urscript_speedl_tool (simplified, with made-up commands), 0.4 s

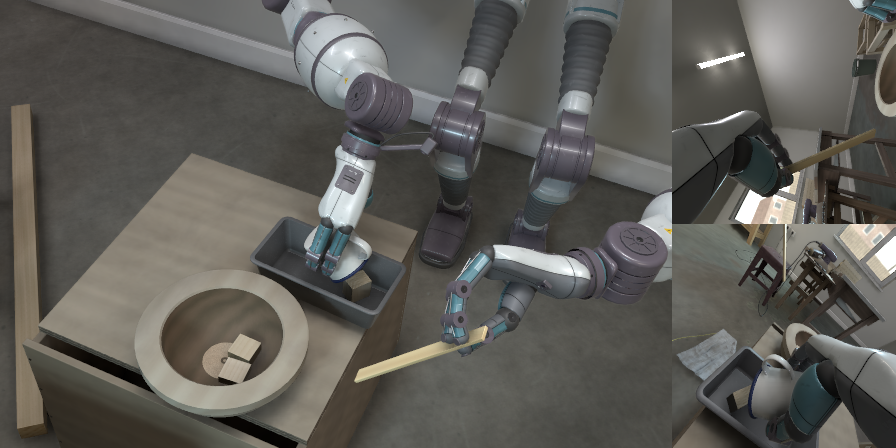R 50 1015 945, -13 99 7, -40 1 -91, 74, tips 22 10 153, 30 106 155, 6 104 154. L 192 797 601, -59 29 -75, 74 56 -36, 0, tips 22 -47 153, 30 -68 154, 6 -66 154. Camera 1483, 4 71 70, 100 -5 0

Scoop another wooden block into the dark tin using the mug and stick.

right: speedl(in_tool([-0.033, 0.003, -0.100, 0.00, 0.00, 0.00]), a=5)
right: rq_move(127)
right: set_thumb([0.000, 0.000, 0.000])
right: set_index([0.000, 0.000, 0.000])
right: set_middle([0.000, 0.000, 0.000])
left: speedl(in_tool([0.089, -0.099, 0.003, -0.10, 0.01, 0.12]), a=5)
left: rq_move(255)
left: set_thumb([0.000, 0.000, 0.000])
left: set_index([0.000, 0.000, 0.000])
left: set_middle([0.000, 0.000, 0.000])
